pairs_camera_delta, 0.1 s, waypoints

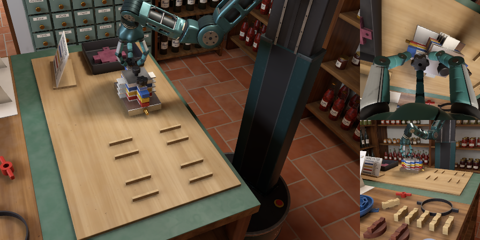R -182 -226 1324, -6 76 65, 23 65 -73, 44, tips 0 -31 153, 26 15 152, -26 15 152. Base. Camera 856, 6 -76 -65

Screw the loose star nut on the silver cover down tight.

position x=+0 y=-11 z=+8 rotation rx=+0.0 ry=-0.1 rz=-0.5 grip=+1 thumb thumb_x=+0 thumb_y=+0 thumb_z=+0 index index_x=+0 index_y=+0 index_z=+0 middle middle_x=+0 middle_y=+0 middle_z=+0 | base forward=+0 left=+0 turn_left=+0.0
